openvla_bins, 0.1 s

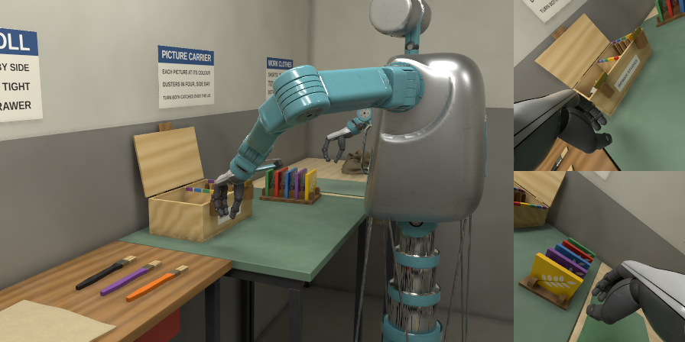R 302 -49 1981, -16 98 11, -88 -19 44, 17, tips 15 31 125, 21 63 126, 4 62 125. L -76 112 1340, -5 97 23, 71 20 -68, 16, tips 15 -31 124, 21 -63 125, 4 -63 126. Base. Camera 465, 1 -98 -18

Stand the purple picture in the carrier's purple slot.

128 128 128 128 128 128 45 128 128 128 128 128 128 128 128 128 128 128 128 128 128 128 44 128 128 128 128 128 128 128 128 128 131 131 130
